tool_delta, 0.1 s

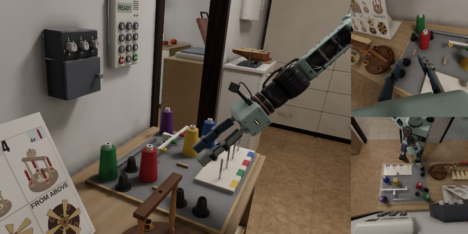R 101 345 677, -70 71 -7, -13 -3 99, 56. Base. Camera 499, 3 35 94, 100 -8 0

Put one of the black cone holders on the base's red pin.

R491493501508503494500
